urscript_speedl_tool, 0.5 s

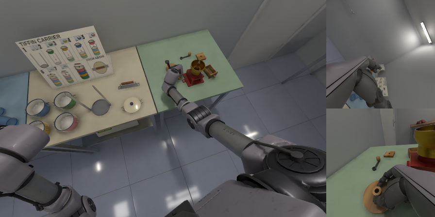R 66 762 610, -38 71 59, 90 12 43, 10, tips 17 31 125, 22 68 125, 5 43 74, -11 40 66, -27 38 60. L -549 301 101, -70 -9 71, 72 -9 69, 96, tips 15 12 123, 26 -105 124, 5 -106 125, -16 -106 122, -40 -102 103. Base. Camera 784, 0 93 36, 100 0 0

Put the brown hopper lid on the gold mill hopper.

speedl(in_tool([0.064, 0.000, -0.061, 0.02, 0.00, -0.02]), a=5) # right
rq_move(241) # right
set_thumb([-0.001, -0.002, 0.002]) # right
set_index([0.000, 0.000, 0.000]) # right
set_middle([0.000, 0.000, 0.000]) # right
set_ring([0.000, 0.000, 0.000]) # right
set_little([0.000, 0.000, 0.000]) # right
speedl(in_tool([0.000, 0.000, 0.000, 0.00, 0.00, 0.00]), a=5) # left
rq_move(0) # left
set_thumb([0.000, 0.000, 0.000]) # left
set_index([0.000, 0.000, 0.000]) # left
set_middle([0.000, 0.000, 0.000]) # left
set_ring([0.000, 0.000, 0.000]) # left
set_little([0.000, 0.000, 0.000]) # left
set_base([0.000, 0.000, 0.000])
